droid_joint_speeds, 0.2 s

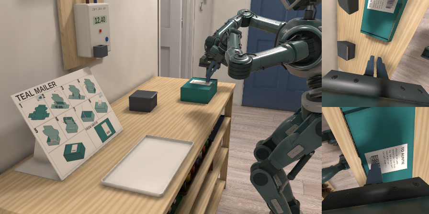R joints 106 12 -118 87 105 -66 -21, 490 -29 94, 7 -1 -100, 100 -2 7, 0. L joints 75 45 -67 127 60 -100 -14, 444 155 182, 48 0 -88, -88 -3 -48, 9. Torso joints 340. Base. Camera 146 1687 556, 32 -88 -34, -94 -34 0

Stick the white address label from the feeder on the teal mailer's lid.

[-0.09, -0.01, -0.03, -0.01, -0.08, 0.06, 0.02, 1.00, 0.00, 0.00, 0.00, -0.01, 0.00, 0.01, -0.01, 0.92, 0.000, 0.000, 0.000, 0.00]
